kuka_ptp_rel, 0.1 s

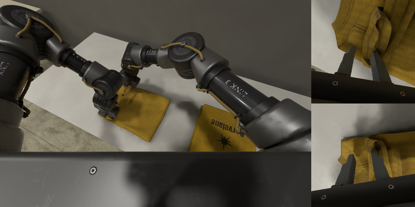R joints 85 -21 -121 48 -45 11 14, 577 173 38, 14 30 -94, -40 -85 -34, 30. L joints 93 16 -131 126 -76 -22 -5, 397 257 38, 15 31 -94, -40 -85 -34, 31. Torso joints 752. Base. Head 0 60. Camera 116 0 631, 50 0 -87, 0 -100 0

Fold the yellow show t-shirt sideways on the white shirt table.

R: PTP_REL {A1 -0.27, A2 -0.50, A3 -0.14, A4 -1.03, A5 0.50, A6 0.17, A7 -0.25}
L: PTP_REL {A1 0.39, A2 -0.39, A3 -1.23, A4 -0.07, A5 0.52, A6 -0.29, A7 0.20}
L: GRIP(30.4)
SET_torso({t1 2.3})
